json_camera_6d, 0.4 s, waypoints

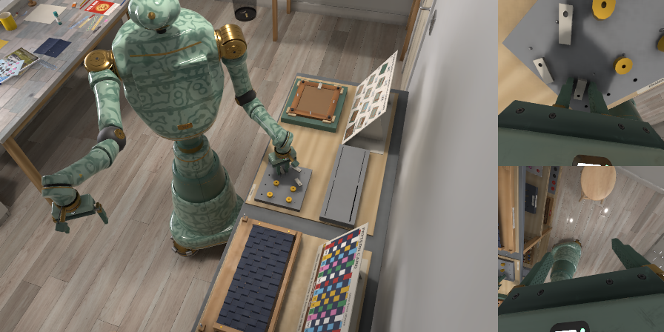R -511 183 1304, 6 61 79, -97 23 -10, 110. L 148 21 1841, 6 62 78, -93 32 -19, 29. Base. Camera 1510, -6 -62 -79
{"right": {"position": [-0.511, 0.183, 1.304], "rotation": [0.242, 0.758, -0.605, -0.968, 0.230, -0.098], "gripper": 0.110}, "left": {"position": [0.148, 0.021, 1.841], "rotation": [0.369, 0.716, -0.593, -0.928, 0.323, -0.188], "gripper": 0.029}, "base": [0.000, 0.000, 0.000]}

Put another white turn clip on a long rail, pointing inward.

{"right": {"position": [-0.510, 0.183, 1.304], "rotation": [0.242, 0.759, -0.605, -0.968, 0.230, -0.099], "gripper": 0.110}, "left": {"position": [0.147, 0.020, 1.841], "rotation": [0.365, 0.718, -0.593, -0.929, 0.319, -0.185], "gripper": 0.008}, "base": [0.000, 0.000, 0.000]}
